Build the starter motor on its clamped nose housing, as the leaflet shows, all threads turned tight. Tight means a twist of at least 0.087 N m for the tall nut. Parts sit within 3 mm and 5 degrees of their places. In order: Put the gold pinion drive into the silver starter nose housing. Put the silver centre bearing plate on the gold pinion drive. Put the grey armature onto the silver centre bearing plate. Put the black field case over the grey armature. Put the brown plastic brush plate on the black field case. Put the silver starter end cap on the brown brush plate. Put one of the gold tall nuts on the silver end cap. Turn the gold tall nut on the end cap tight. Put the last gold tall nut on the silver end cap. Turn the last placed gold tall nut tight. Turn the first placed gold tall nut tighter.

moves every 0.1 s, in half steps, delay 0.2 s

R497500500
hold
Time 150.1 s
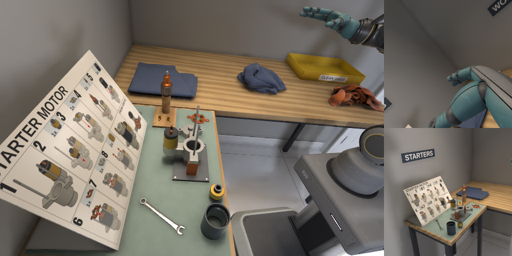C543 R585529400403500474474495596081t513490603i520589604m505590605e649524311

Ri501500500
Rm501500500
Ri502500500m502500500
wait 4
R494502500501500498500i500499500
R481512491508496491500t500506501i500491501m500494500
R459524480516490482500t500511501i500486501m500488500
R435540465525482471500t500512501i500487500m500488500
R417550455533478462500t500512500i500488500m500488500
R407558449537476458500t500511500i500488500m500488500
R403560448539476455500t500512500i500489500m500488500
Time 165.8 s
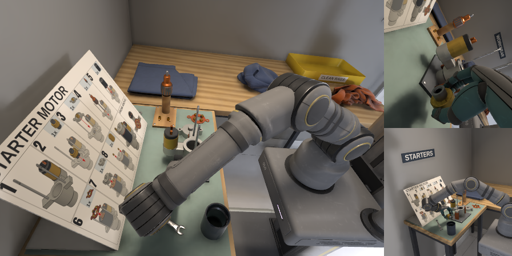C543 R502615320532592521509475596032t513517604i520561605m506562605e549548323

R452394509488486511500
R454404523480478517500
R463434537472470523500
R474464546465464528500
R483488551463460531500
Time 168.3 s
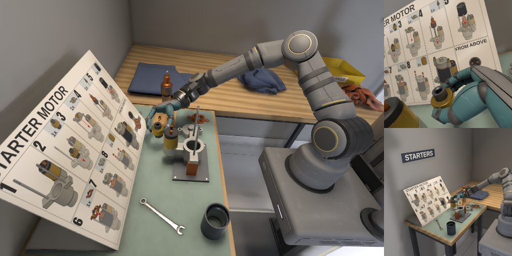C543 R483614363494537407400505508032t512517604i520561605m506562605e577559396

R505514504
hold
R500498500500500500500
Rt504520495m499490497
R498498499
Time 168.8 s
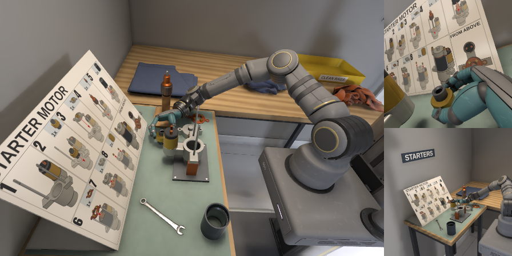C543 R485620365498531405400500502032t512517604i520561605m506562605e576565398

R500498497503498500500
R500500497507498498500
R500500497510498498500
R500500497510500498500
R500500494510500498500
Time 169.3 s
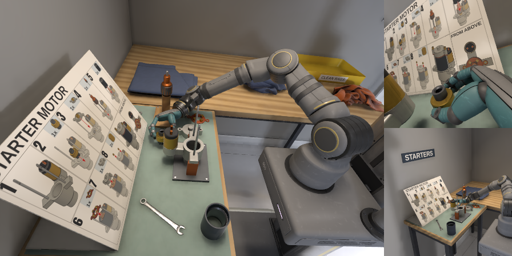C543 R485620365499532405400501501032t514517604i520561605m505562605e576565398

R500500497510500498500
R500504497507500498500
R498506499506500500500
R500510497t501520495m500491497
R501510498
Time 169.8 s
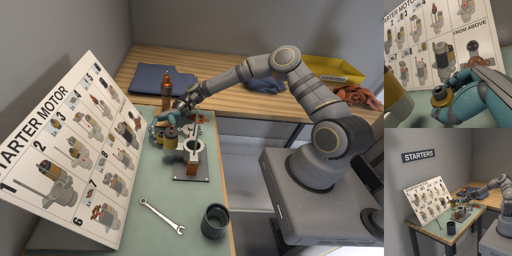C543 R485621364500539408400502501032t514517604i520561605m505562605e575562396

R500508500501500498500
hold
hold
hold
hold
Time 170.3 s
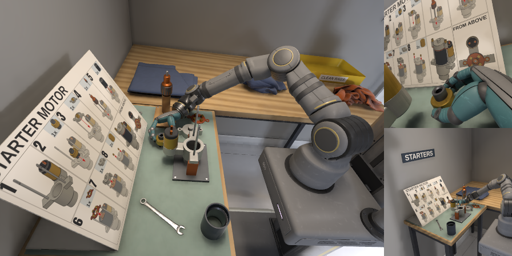C543 R485623364500541409400503501032t513517604i520561605m505562605e575562396

hold
R501498498
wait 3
R498498499t501515497i499493499m500493498
R498496499t500505499i500498499m500498499
Rt500499500i500501500m500501500
Rt500499500i500501500m500501500
Rt501499500i500502500m500502500
Rt501498500i500502500m500502500
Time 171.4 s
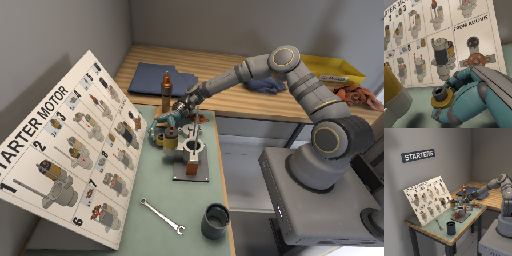C543 R485623363500541409400503501035t512515605i520563605m505563605e575562396

Rt501495500i500505500m500505500
R500500500t500495500i500505500
hold
R500498503t500499500
R500488516
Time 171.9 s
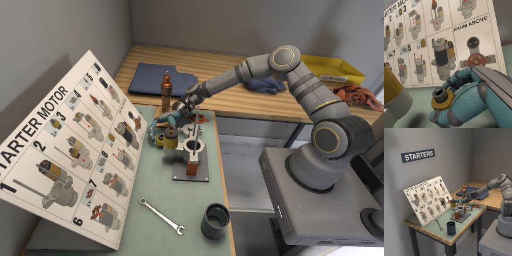C543 R485622363500541409400503501045t513510605i520568605m505568605e575562396

R499476528t500504500i500497500m500497500
R499464538t500506500i500495500m500495500
R499456538i500495500
R502436525503496503500t500505500i500495500m500495500
R506420508509492505500i500498500m500498500
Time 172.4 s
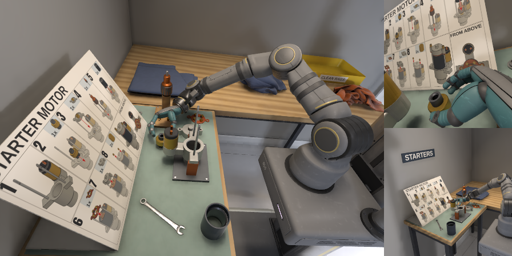C543 R485618369500541409400503501039t513513605i520565605m505565605e576559396

R518432492521482513500t501515497i499493499m500493498
R526460482534474519500t500503500i500498500m500498500
R532482478543466524500t500498500i500500501m501500500
R534492476544464525500i500502501
R534494476546464526500i500501500
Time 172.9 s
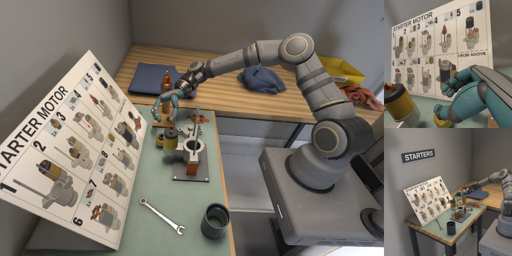C543 R488605369507555417401495489024t513523604i520559605m505559605e579549392

R529496475546464526500
R520496477547464525500
R507496480546464524500
R492496482546464524500
R479496485544464525500
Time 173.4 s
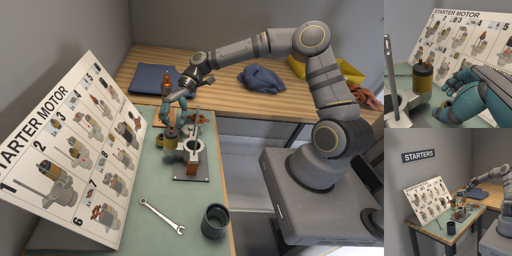C543 R495605365513583446411486457030t513518604i520561605m506561605e581540386

R469496487546464526500
R466496487546464524500
R468498488546466524500
R472500489540468521500
R478504492531476519500
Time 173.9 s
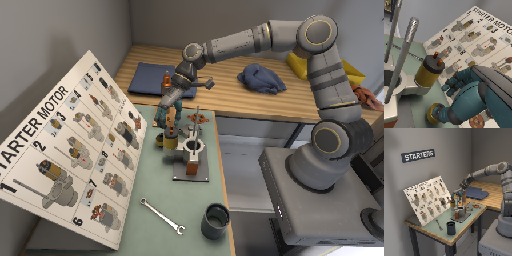C543 R490605363505598483430492429031t513518604i520561605m506561605e576536379

R484508494521484513500
R493506496510492506500
hold
R500500500
hold
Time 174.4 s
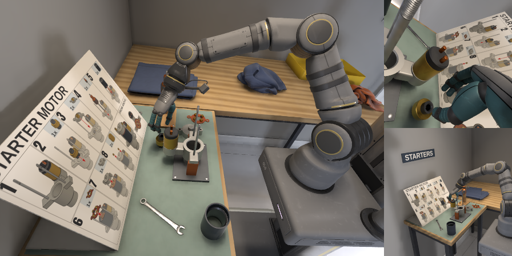C543 R485606362496600503442500419031t513518604i520561605m506561605e574535377

hold
R497520503
R498538506
R498548506500502500500
R499544504
R499538502
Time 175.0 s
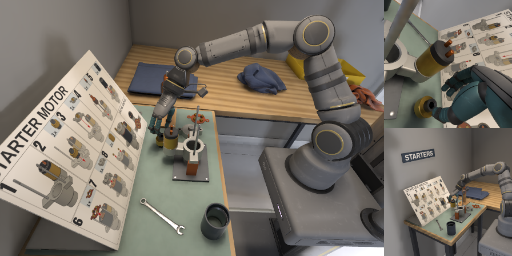C543 R485612363496600503442500419031t513518604i520561605m506561605e573538379

R499530502t500502500i500497500m500498500
R499520502t500505500i500495500m500496500
R500510500i500495500m500496500
Rt500504500i500495500m500496500
Rt500503500i500495500m500496500
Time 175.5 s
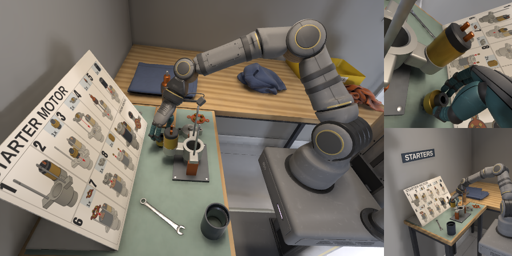C543 R485618363496600503441500419025t513521604i520558605m506558605e572540380

Rt500503500i500495500m500496500
R499500502t500503500m500496500
Rt500499500i500500499m500496500
Rt500502500i500497499m499500500
Rt500508498i499495499m499498499
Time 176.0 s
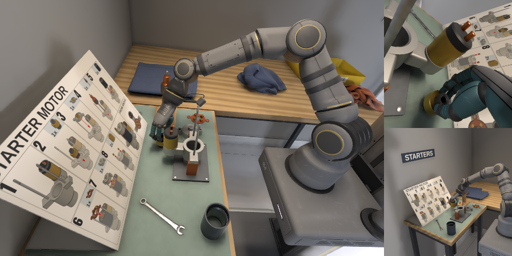C543 R485618363496600503441500419017t513523605i520553606m506553605e571540380

R500500500t501511497i499494498m500497498
Ri499495499
Ri499494499m500497499
Rt502510498
Rt502511497i499493498m499496499
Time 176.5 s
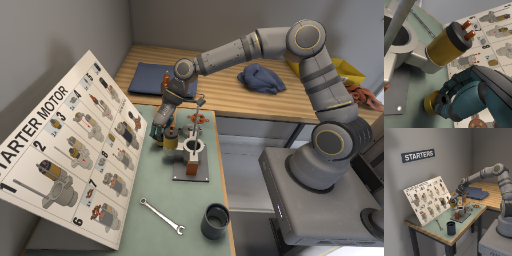C543 R485618363496600503441500419015t512525604i520552606m506552605e571540380

Rt502512496i499492497m500495498
Rt502513496
hold
hold
R498486499500502500500
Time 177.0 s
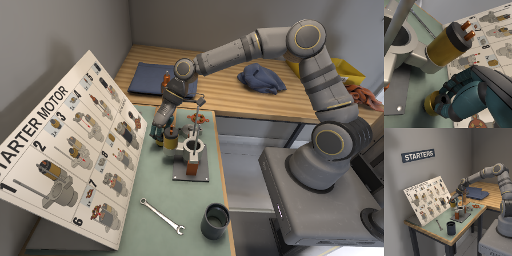C543 R485618363496600503441500419014t512525604i520552605m505552604e571540380

R496468499500504500500
R491442498500510500500
R490422497500516500500
R484402494500522500500
R482390493498526499500
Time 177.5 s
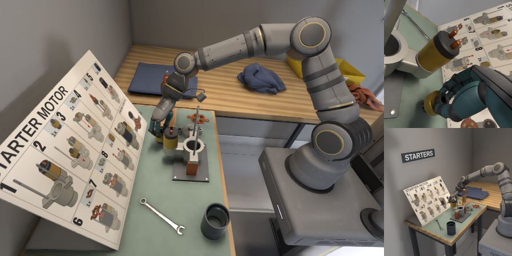C543 R484612363496600503438500422014t513525604i520552605m506552604e572538378

R480382493498528499500
R484382491497532500500
R497404485497542500500
R515430479497552500500
R531462474496560499500
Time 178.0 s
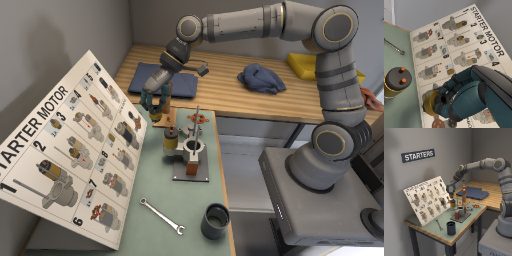C543 R480586361497600503422499438014t513525604i520552605m506552604e576529369

R541482474496562499500
R545494475496562499500t503513496
R546496474497562500500
R549494474497562500500
R558492473497560497500
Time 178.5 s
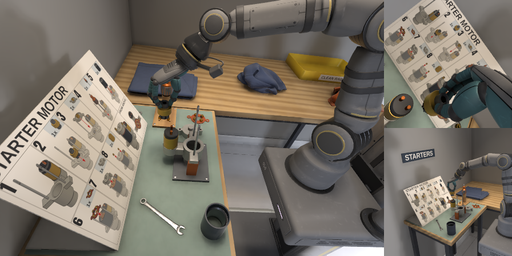C543 R489580354498600501401498485014t513525604i520552605m506551604e591518347

R575490475497552497500
R586490479498540499500
R578490486498526499500
R558492491498512499500
R531496498
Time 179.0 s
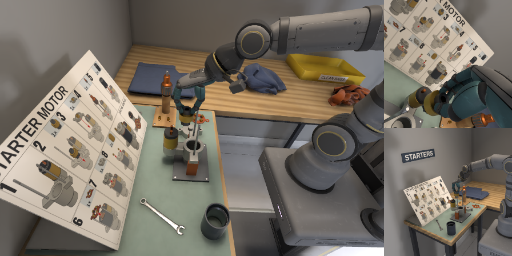C543 R506578349498600500403498523014t514525604i520552605m506551604e607518325

hold
hold
hold
hold
hold
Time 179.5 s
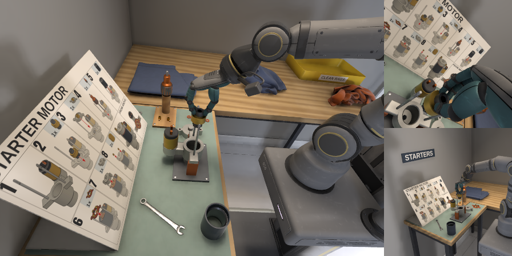C543 R510578348499600499403499524014t514525604i520552606m506551604e610519322

R497498503
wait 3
R500520503502502501500
R499542504e493500496
R500566503
R500578503
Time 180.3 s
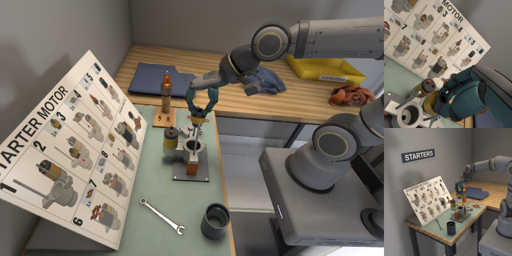C543 R510580348498600500403499525014t514525604i520552606m506551604e610519322

R500584503
R500582503
R499564502
R500544500
R500526500
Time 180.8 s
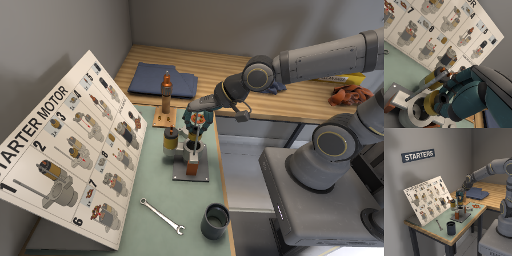C543 R510598349498600500403498525014t514525604i520552606m506551604e604518327

R499522502
R499524502
R499532502
R499530502
R499524502
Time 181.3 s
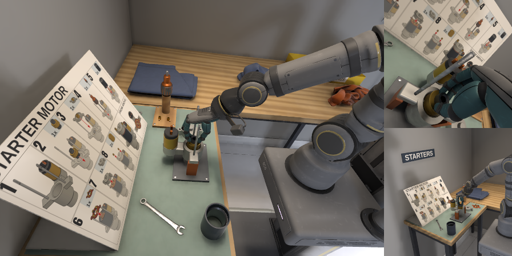C543 R510605349498600500403498525014t514525604i520552606m506551604e601517330

R499512502
hold
R499504502t500514496m500497499
hold
hold
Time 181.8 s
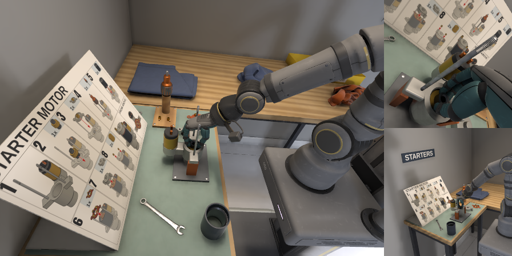C543 R510609349498600500403498525014t515525604i520552605m506551604e599517331

Rt500510497i499494498m500498499
R499500502t500503499i500498500m500499500
Rt500499500i500501500m500501500
Rt500499500i500502500m500502500
Rt500498500i500503500m500503500
Rt500497500
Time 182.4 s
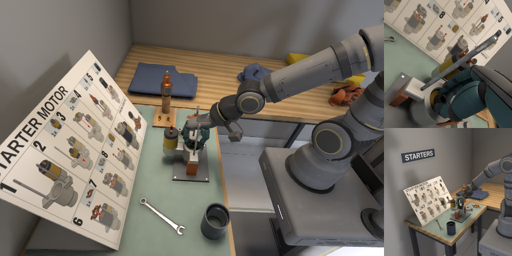C543 R510609349498600500403498525014t514524604i520552605m506551604e599517331

Ri500503500m500503500
R499496502t500496501m500504501
R499476502i500504501
R499450502t500496501m500504501
R499422502t500499500i500503500
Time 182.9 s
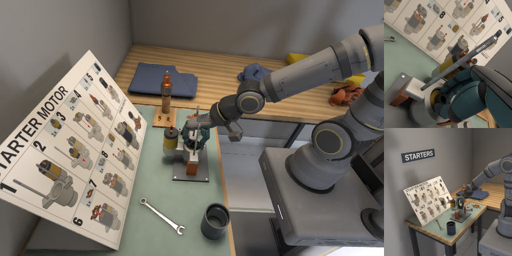C543 R510608349498600500403498525018t514523604i520554605m505552604e600517331

R500406500t499501500i500501500
R500396500m500501501
R495396503t499502500i500499500m500501501e527510465
R480406517501504498500e500504484
R460422534501506498500
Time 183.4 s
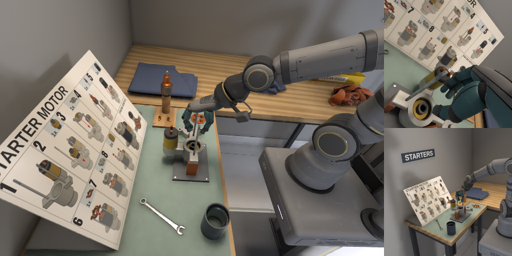C543 R510589349498600500403498525023t513521605i520557606m506556605e609519323

R435442557501512498500
R416460573501514498500
R404476581501516498500
R401482584500516500500
R399488587502518501500
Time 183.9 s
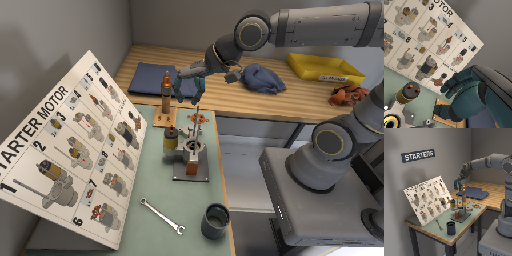C543 R498574359500600501405500532021t513523604i520556605m506556605e596517336

R399494587502518501500
R396504584503518500500
R398512581503518500500
R406536575503516500500
R416560567503514500500
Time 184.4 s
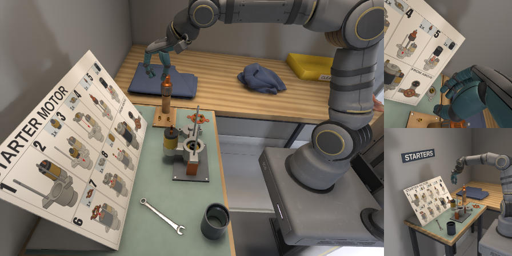C543 R478572378501600501410500544021t513523604i520556605m506556605e580524361

R432588555503512500500
R445606542503510500500
R453616533502506501500
R456618533502506501500
R458614533502506501500
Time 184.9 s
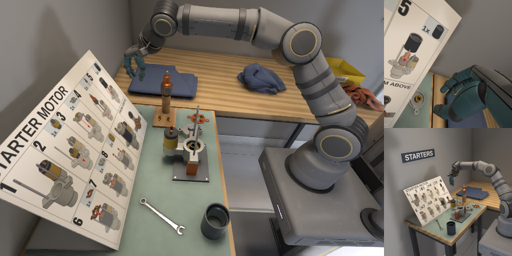C543 R459589394502600502416501555021t513523604i520556605m506556605e558543369

R461606530502506501500
R469584524502504501500
R478560516502504501500
R489532509
hold
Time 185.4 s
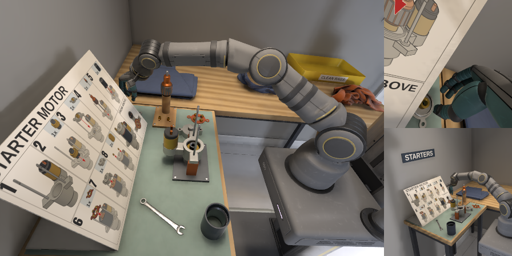C543 R451611401502600502419500558021t513523604i520556605m506556605e550556370

hold
hold
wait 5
R501516498
R500534497
R500546497500498497500
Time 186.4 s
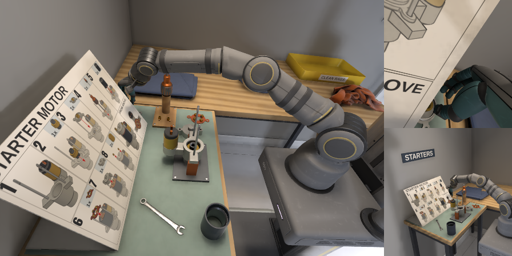C543 R450615402502600503419500559021t513523604i520556605m506556605e548560369

R500542497
R501534498e501516508
R501528498t500503500i500497500m500497500
R500518500t500505500i500494500m500495500
R500510500m500495500
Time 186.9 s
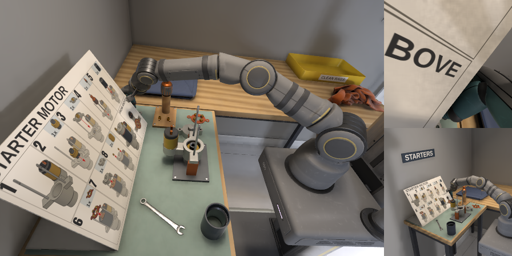C543 R450624401503600503419501558021t513523604i520556605m506556605e547563370

R500504500t500501500i500498500m500499500
Rt500506498i499497499m500498499
Rt501512496i499495498m500496498
Rt502515495i498493497m499495497
hold
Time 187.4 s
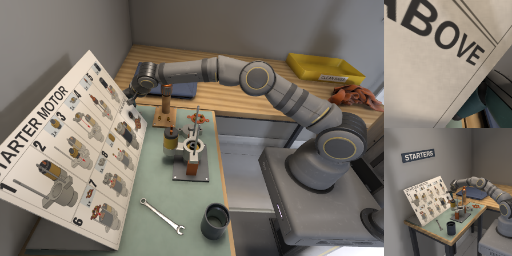C543 R450626401503600503419501558016t513524605i521553606m506553606e547564370

Rt501512497i499493498m500495498
Rt501509498i499494499m500496499
hold
Rt501510497
Rt502512496i499493498m500495498
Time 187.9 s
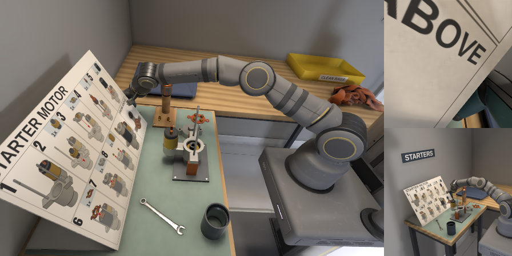C543 R450626401503600503419500558014t513526604i520553606m505552605e547564370

Rt502513496
Rt502514496i499492498
Rt501512496
Rt501514496
Ri499492497
R500498500t502514496
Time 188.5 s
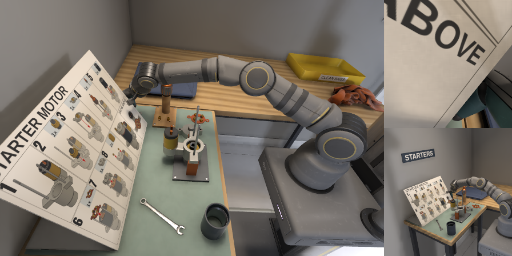C543 R450626401503600503419500558014t513526604i520553606m505552605e547564370

R503484500500496500500t502512497i499493498
R507464501500492500500t502510497i499494498m500497499
R516440500500480500500
R524420502500468500500
R530404502500460500500
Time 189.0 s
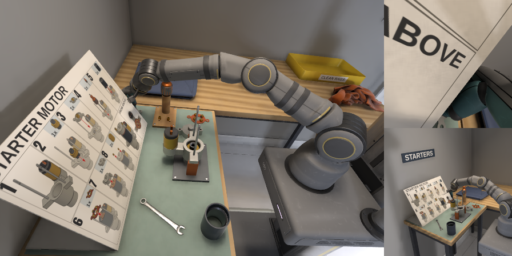C543 R451621401503600503416501554014t513526604i521553605m505552605e549560372

R534394503500456500500t501511497m500496498
R536390502500452500500t501512496i498492498m500495498
R537392500498450499500t502514496
R539402494498448499500
R541422486497446500500
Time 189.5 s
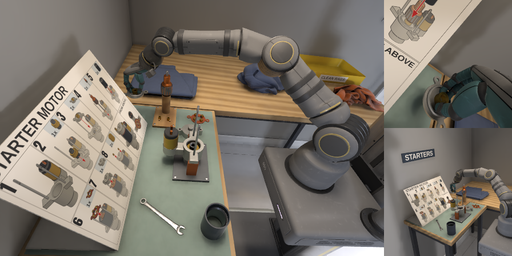C543 R459598401501600504402500521014t513526604i520553606m505552605e560549379

R544472464499444502500e544490535
R543524444500444500500e545500539
R540562432498444499500
R537578426498444499500
R536582428498442499500
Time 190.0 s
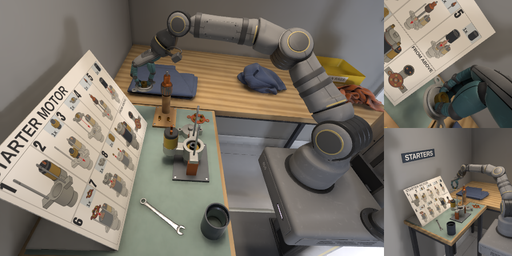C543 R467592394499600504402500482014t513526604i520553606m505552605e569547384

R537582429498440499500
R543580432498440499500
R547578433498442499500
R551572438500444500500
R550566445500450500500
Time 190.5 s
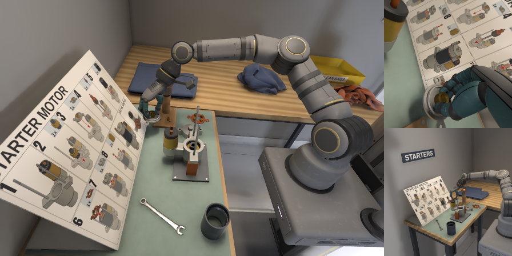C543 R476611378498600503420501440014t513526604i520554606m505552605e573554392

R540552460500462500500
R526538473498474499500
R516528485498484499500t500509498i499493498m500497499e501524508
R508522491
R503514497
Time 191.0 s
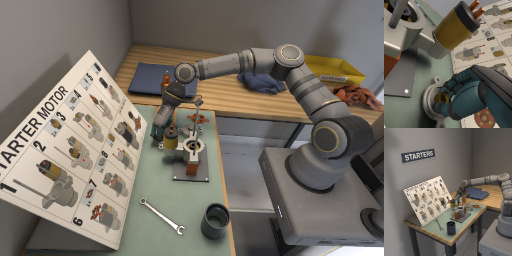C543 R485624367497600502444500417014t513526604i520553606m505552605e575562396

Rt501510497
R500502500500500500500
hold
R500500500
Rt501507498i499495498m500497499
Rt500502500i500498500m500499500
Rt500499500i500501500m500501500
Rt500499500i500502500m500502500
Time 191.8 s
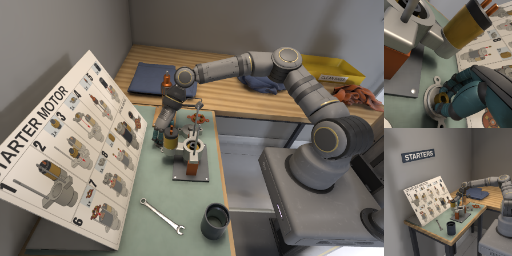C543 R486626367497600502445500416015t513525605i520553606m506553605e575563397

Rt500499500i500502500m500502500
Rt500498500i500503500m500503500
Rt500497500
Ri500503500m500501500
R500498500t500496500i500503500
R500490500502508501500m500501500
R501482498505520504500t500495500i500503500
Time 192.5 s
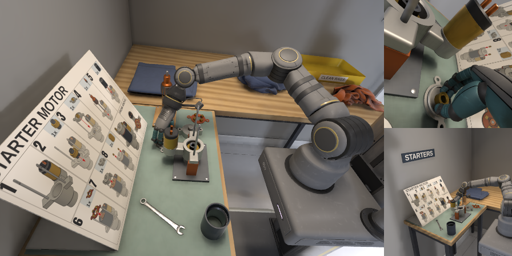C543 R486626367497600502445500416018t513524604i520555605m506555605e575563397

R503482497506534508500t500497500
R502486494508544509500t500501500i500499500
R501490496506542508500
R500494497505534507500i500498500
R501496498
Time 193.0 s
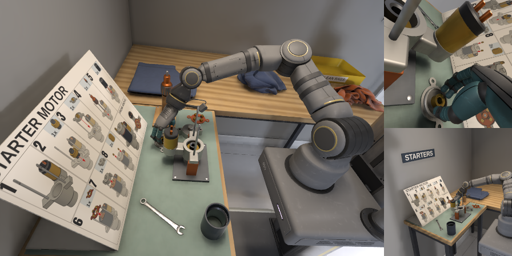C543 R486623366494600507431501428024t512520604i520558605m506556605e579555395

R500498500
R500500500500502500500
hold
hold
R499506502500502500500
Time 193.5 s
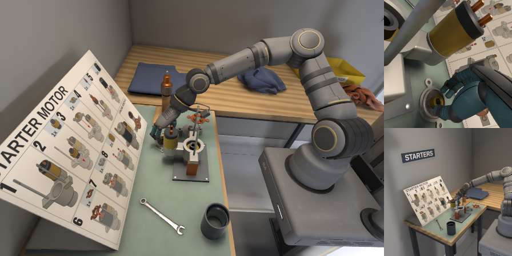C543 R486622366492599510421500439022t513522604i520556605m506556605e581548392

R499514502
R497520500501502498500
R497518500t500502500i500497500m500497500
R497514500t500505500i500495500m500495500
R499508502i500495500m500495500
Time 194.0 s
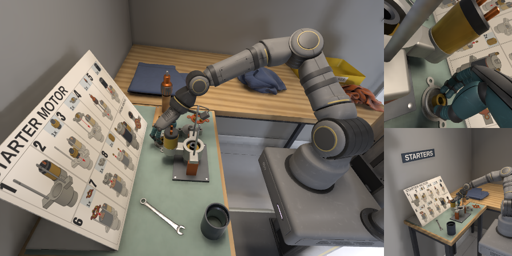C543 R486625366493599510420500440022t513522604i520556605m506556605e580548392

Rt500499500i499500500m500499500
Rt500505498i499498499m500499499
Rt501511497i499496499m499496498
Rt501514496i499494498m499494497
hold
Ri499494498
Rm500495498
hold
